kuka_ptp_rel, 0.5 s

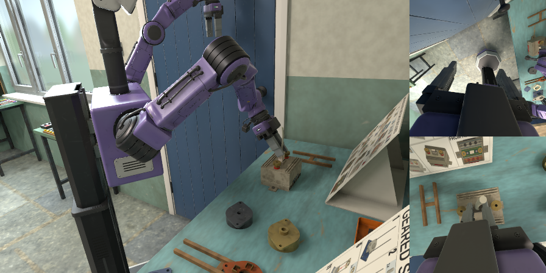R joints 133 17 41 104 -59 -86 152, 540 -187 115, 33 -47 -82, -82 -57 0, 22. L joints 153 6 1 35 68 -164 69, 508 300 503, 0 0 -100, 0 -100 0, 94. Torso joints 670. Base. Camera 25 -925 543, 29 88 -37, 94 -34 -8

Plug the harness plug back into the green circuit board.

R: PTP_REL {A1 -0.35, A2 -0.13, A3 -0.15, A4 -0.24, A5 -0.31, A6 0.28, A7 -0.02}
R: GRIP(0.1)
L: PTP_REL {A1 0.07, A2 0.01, A3 -0.02, A4 0.11, A5 -0.16, A6 0.17, A7 -0.17}
